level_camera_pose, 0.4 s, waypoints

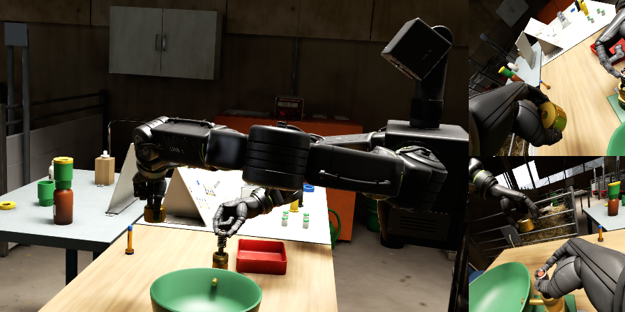R -2 385 1127, -29 55 -79, -94 0 35, 8, tips 13 24 104, 13 52 105, 5 37 54, -8 33 49, -18 33 44. L -149 333 1081, 0 100 1, 24 1 -97, 39, tips 13 -14 105, 20 -66 105, 5 -66 105, -8 -36 47, -18 -35 43. Base. Camera 1339, 1 18 98, 100 -6 0
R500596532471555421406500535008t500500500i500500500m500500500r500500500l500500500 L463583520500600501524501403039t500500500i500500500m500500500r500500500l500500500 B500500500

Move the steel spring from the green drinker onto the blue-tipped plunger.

R497583534469555422407500537000t502514496i502488496m500501499r500501499l500501499 L463583520500600501524501403024t502480496i499509499m500511498r500501500
